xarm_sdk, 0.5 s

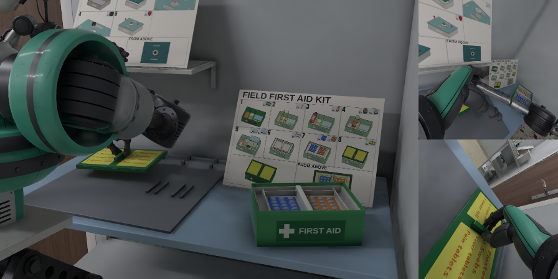R 583 122 74, 27 0 -96, -12 99 -3, 9, tips 15 34 124, 24 57 126, 6 58 125, -10 40 61, -21 40 55. L 439 35 386, -11 -83 -55, -98 17 -7, 96, tips 15 12 123, 21 -106 124, 4 -106 125, -13 -107 122, -28 -104 102. Base. Camera -470 -656 507, 87 39 -29, 41 -91 -1
right.set_servo_cartesian([583.4, 122.1, 74.1, -178.3, 15.3, -172.7])
right.set_gripper_position(79)
right.move_thumb(15.2, 33.7, 124.1)
right.move_index(23.8, 57.5, 125.6)
right.move_middle(6.5, 57.8, 124.7)
right.move_ring(-9.5, 40.1, 60.8)
right.move_little(-20.6, 39.8, 55.3)
left.set_servo_cartesian([439.0, 35.2, 386.2, -172.9, -56.4, -105.8])
left.set_gripper_position(850)
left.move_thumb(15.0, 12.0, 123.1)
left.move_index(21.1, -105.6, 124.2)
left.move_middle(4.0, -106.2, 125.3)
left.move_ring(-12.6, -106.9, 121.5)
left.move_little(-28.1, -104.4, 102.2)
base.move(0.0, 0.0, 0.0)

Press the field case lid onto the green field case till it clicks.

right.set_servo_cartesian([558.1, 5.6, 103.6, -165.0, 17.5, -164.1])
right.set_gripper_position(0)
right.move_thumb(16.3, 50.9, 118.0)
right.move_index(21.7, 47.0, 121.8)
right.move_middle(5.9, 50.3, 121.5)
right.move_ring(-9.5, 41.2, 56.9)
right.move_little(-21.3, 41.5, 51.6)
left.set_servo_cartesian([438.5, 34.3, 386.2, -172.9, -56.3, -105.8])
base.move(-0.1, 0.1, 0.0)
